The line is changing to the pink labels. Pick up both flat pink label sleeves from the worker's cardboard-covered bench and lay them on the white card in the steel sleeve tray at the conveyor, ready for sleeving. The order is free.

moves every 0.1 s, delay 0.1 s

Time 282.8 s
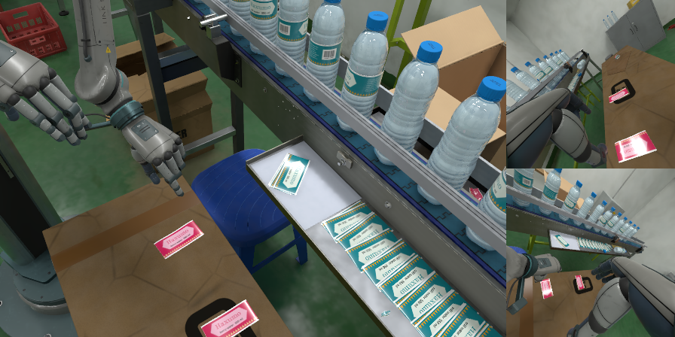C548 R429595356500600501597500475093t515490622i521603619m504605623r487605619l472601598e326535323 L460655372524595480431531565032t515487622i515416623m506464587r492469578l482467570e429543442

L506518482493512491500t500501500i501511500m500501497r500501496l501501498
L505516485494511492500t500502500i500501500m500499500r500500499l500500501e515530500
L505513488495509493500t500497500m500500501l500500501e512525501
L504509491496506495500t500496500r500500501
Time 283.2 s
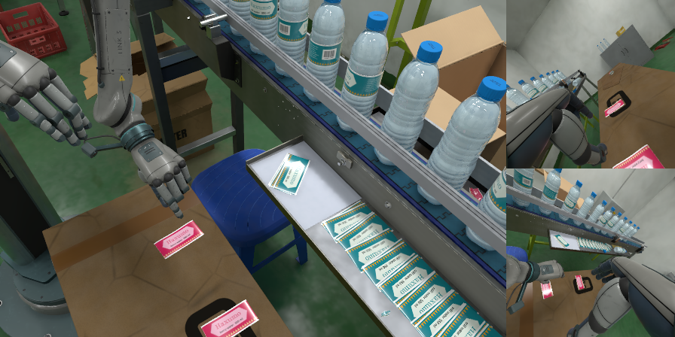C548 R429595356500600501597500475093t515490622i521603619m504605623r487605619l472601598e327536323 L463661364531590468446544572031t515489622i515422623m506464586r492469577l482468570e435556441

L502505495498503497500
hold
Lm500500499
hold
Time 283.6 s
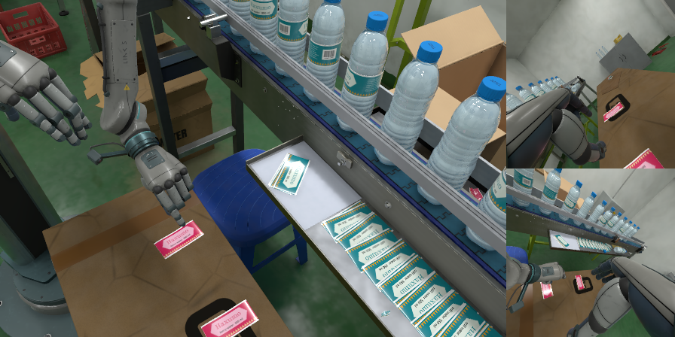C548 R429595356500600501597500475093t515490622i521603619m504605623r487605619l472601598e327536323 L463663363532588466450547573028t515485622i515420623m506464587r492469578l481468571e436558441

R500501500 L500500500
R500505500e500505500 L500505500e501506501
R500513500e500513500 L500513500e501514501
R500519500e500519500 L500519500e500519501
R501519500e500520500 L501519500e500519501
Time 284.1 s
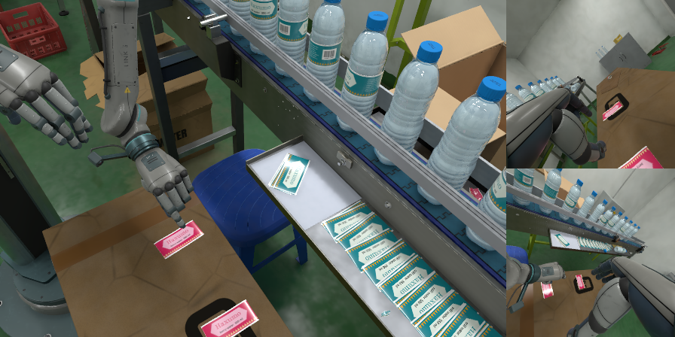C548 R429599356500600501597500475093t515490622i521603619m504605623r487605619l472601598e327540323 L463667363532588466450547572028t515485622i515420623m506464587r492469578l481468571e436563441

R500514500e500516500 L500514500e500515501
R500506500e499507500 L500506500e499506500
hold
hold
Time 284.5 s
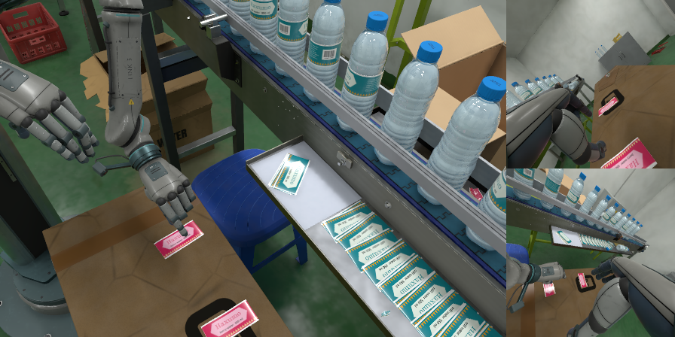C548 R429604356500600501597500475093t515490622i521603619m504605623r487605619l472601598e326544323 L463671363532588465450547572028t515485622i515420623m506464587r492469578l481468571e436567441

hold
hold
L500510500
L501521499
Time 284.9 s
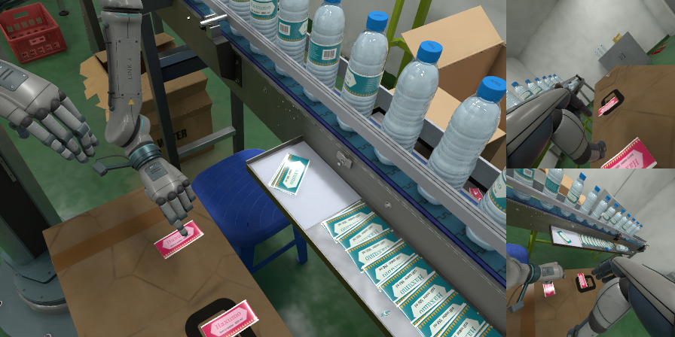C548 R429604356500600501597500475093t515490622i521603619m504605623r487605619l472601598e327544323 L463673363532588466450547572028t515485622i515420623m506464587r492469578l481468571e436568440

L501528499
L501528499
L500522500
L500514501
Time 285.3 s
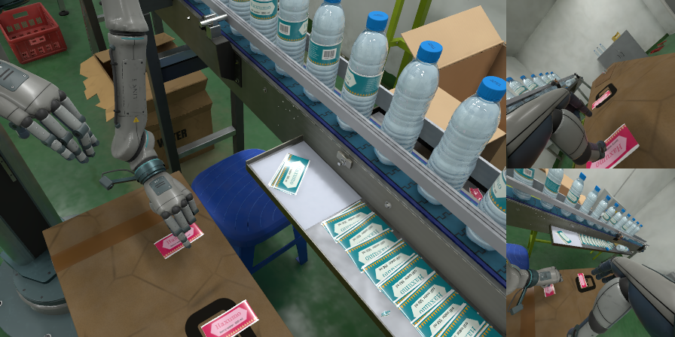C548 R429604356500600501597500475093t515490622i521603619m504605623r487605619l472601598e327544323 L464684363532588466450547573028t515485622i515420623m506464587r492469578l481468571e438577437

L503507503
L508504505
L514503508
L518502512t498504500
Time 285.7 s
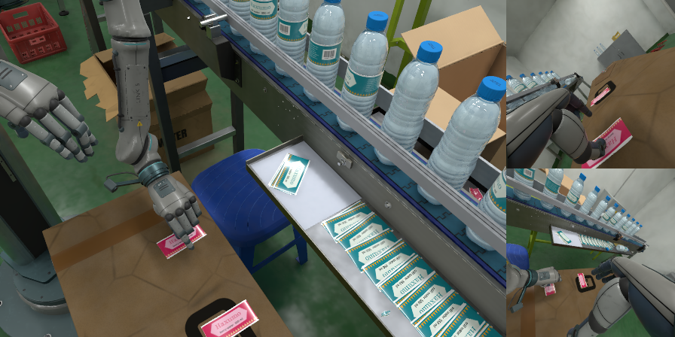C548 R429604356500600501597500475093t515490622i521603619m504605623r487605619l472601598e327544323 L466685365532588466450547573024t517481622i515420623m506464587r492469578l481468571e438578438

L522502514t497505500
L523502515500501500500t497506501
L521502515t497506501
L519502513t497507501
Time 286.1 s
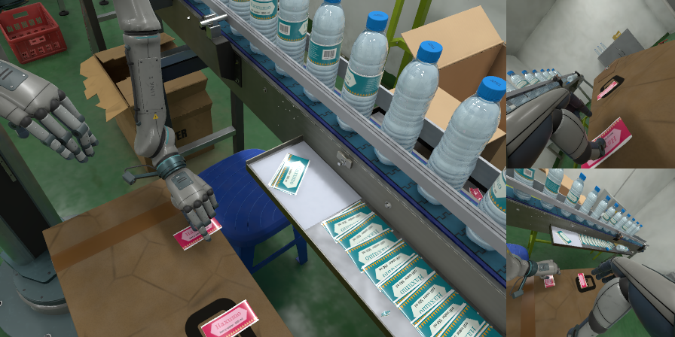C548 R429604356500600501597500475093t515490622i521603619m504605623r487605619l472601598e327544323 L475685370532588465450547573025t517482622i515420623m506464587r492469578l481468571e440579443

L515502510t496507501e503504510
L511501507t496508501e502502508
L505494504t496508500e501497507
L502487502t496508500
